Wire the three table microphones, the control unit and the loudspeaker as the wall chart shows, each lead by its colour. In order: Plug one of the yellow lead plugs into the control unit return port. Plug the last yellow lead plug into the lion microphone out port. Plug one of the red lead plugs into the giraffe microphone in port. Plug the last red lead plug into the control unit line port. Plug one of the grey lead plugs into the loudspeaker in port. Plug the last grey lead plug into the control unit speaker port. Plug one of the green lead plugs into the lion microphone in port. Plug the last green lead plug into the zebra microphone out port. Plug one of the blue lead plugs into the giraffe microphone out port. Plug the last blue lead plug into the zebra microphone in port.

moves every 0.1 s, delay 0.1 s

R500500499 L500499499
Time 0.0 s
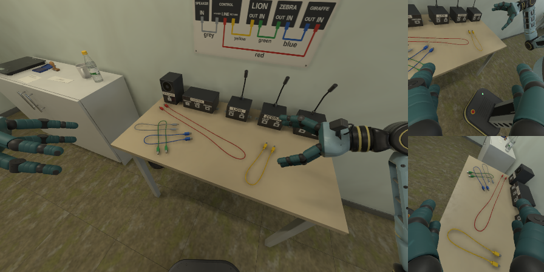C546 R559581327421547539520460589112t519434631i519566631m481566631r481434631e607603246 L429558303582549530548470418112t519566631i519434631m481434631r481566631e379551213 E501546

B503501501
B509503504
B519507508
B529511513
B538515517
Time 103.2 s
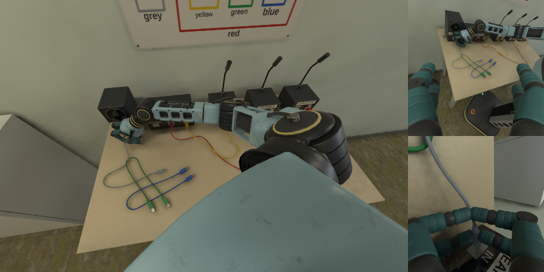C556 R412639343430571490429430498000t518489606i519499606m481509608r481490608e525592335 L401556231535549580593470478112t519566631i519434631m481434631r481566631e432548134 E455556

R500499509
R500499509
R500499509
R500500509
hold
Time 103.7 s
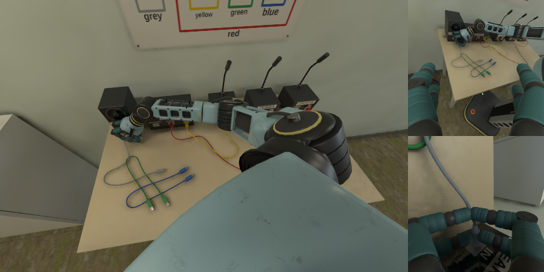C556 R411639345430571490429430498000t518489606i519499606m481509608r481490608e524592335 L401556232535549580593470478112t519566631i519434631m481434631r481566631e431548134 E455556

Ri500484484r500520482
hold
hold
R501501508
R501501510
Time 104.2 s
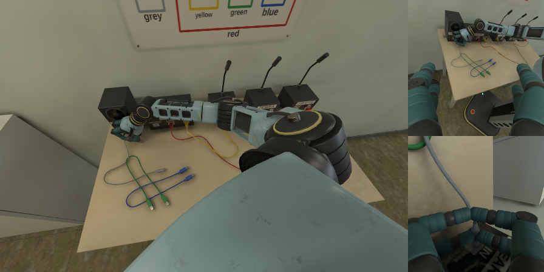C556 R411639345430571490429430498000t518489606i519499606m481508608r481490608e524592336 L401556232535549580593470478112t519566631i519434631m481434631r481566631e431548134 E455556

hold
R500501510r500520481
hold
hold
hold
R500501502
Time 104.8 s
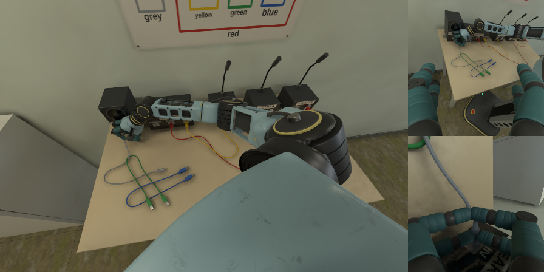C556 R411639346430571490429430498000t518489606i519499606m481508608r481490608e523592336 L401556232535549580593470478112t519566631i519434631m481434631r481566631e431548135 E455556

hold
hold
hold
R500500500500500500500
hold
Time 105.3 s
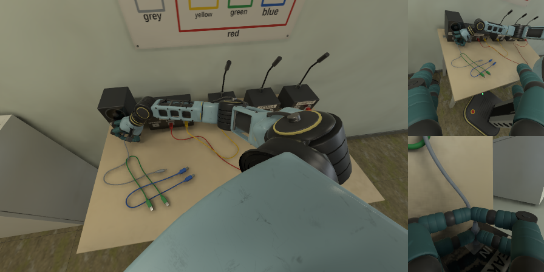C556 R411639345430571490429430498000t518489606i519499606m481508608r481490608e524592335 L401556232535549580593470478112t519566631i519434631m481434631r481566631e431548134 E455556

hold
hold
R501499500500500500500
hold
hold
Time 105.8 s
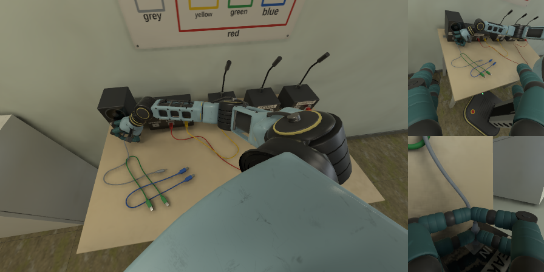C556 R411638344430571491429430498000t518489606i519499606m481508608r481490608e524592335 L401556231535549580593470478112t519566631i519434631m481434631r481566631e431548133 E455556

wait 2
Rt500510493i500486485m500483483r500519483
Rt500504497i500497494m500491491r500511491
Rt500497502i500511501m500503499r500498499
Rt500494503i500517503m500509501r500493501
Rt500493504i500518503m500510502r500492501
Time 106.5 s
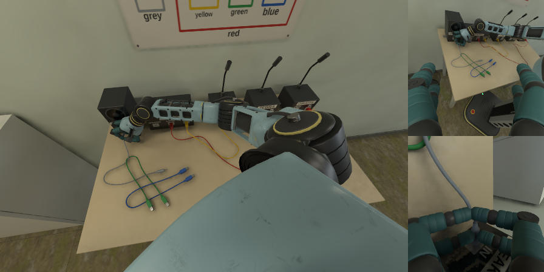C556 R411638344430571491429430498000t518489606i519502606m481509607r481490608e524592335 L401556231535549580593470478112t519566631i519434631m481434631r481566631e432548133 E455556

R500500500t500494503r500492501
Rt500496502i500505501m500503501r500495501
Rr500499500
R502500500t500499500i500499500r500501500
R503502500t500501499
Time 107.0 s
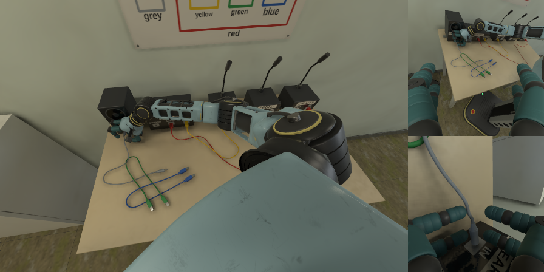C556 R411638344430571491429430498021t518481610i519518609m481518609r481481609e524592334 L401556231535549580593470478112t519566631i519434631m481434631r481566631e432548133 E455556

R504502499499499500500t500506499i500495500m500495500r500505500
R504502496r500505500
R504500494t500505500i500495500m500495500r500505500
Rt500505500i500495500m500495500r500505500
R502499497t500505500i500495500m500500499r500505500
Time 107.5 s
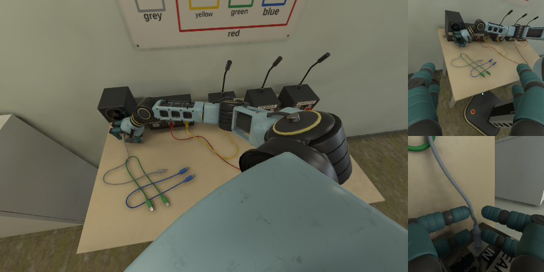C556 R412639343430571490429430498011t519486609i519514609m481513609r481486609e525592334 L401556231535549580593470478112t519566631i519434631m481434631r481566631e432548133 E455556

Rt500505500i500495500m500501500r500505500
Rt500505500i500495500r500499500
Rt500505500i500495500
Rt500506499i500494499
Rt500504497i500495496m500495497r500505497
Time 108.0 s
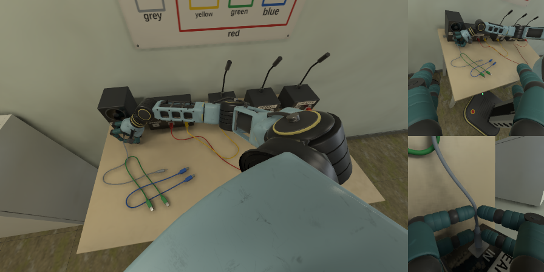C556 R412639343430571490429430498001t519491611i519509611m481514610r481489609e526592334 L401556231535549580593470478112t519566631i519434631m481434631r481566631e432548133 E455556

R501499498t500509491i500486488m500486490r500515490
R501499496t500514486i500479479m500480483r500521483
R501499494t500515486i500479479m500481484
R501499495500501500500m500482484r500518484
R501499499r500518483
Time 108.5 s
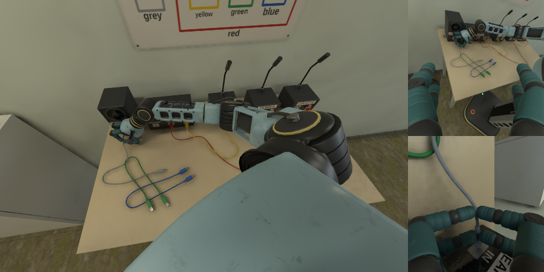C556 R412639341430571490429430498000t519493609i519507609m481511608r481493608e526592334 L401556231535549580593470478112t519566631i519434631m481434631r481566631e432548133 E455556

R501499503t500514487i500480480m500481483
R500499505t500515486i500479479m500481482r500518482
R500499506
hold
R501500504
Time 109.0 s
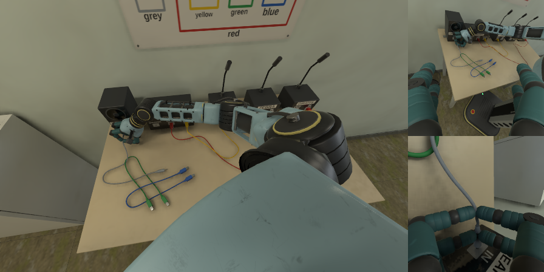C556 R412639343430571490429430498000t519493609i519507609m481511608r481493608e525592335 L401556231535549580593470478112t519566631i519434631m481434631r481566631e432548134 E455556

hold
hold
R501500504
R501500505
R501500507
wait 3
